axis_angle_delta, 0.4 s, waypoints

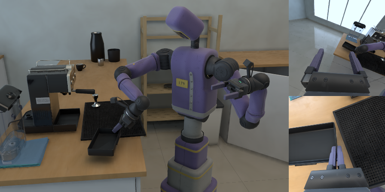R 410 -160 62, 39 -56 -73, -83 -56 0, 2. L 276 252 293, 86 -50 -11, -48 -87 14, 68. Camera 1179 636 635, -72 -59 -35, -63 78 -1

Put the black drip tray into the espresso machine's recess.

right position: -7.5 -12.4 -0.2; rotation: -0.04 0.00 1.00 8.5; gripper: 0.0
left position: 0.0 -0.1 0.0; rotation: 0.65 -0.51 0.57 0.1
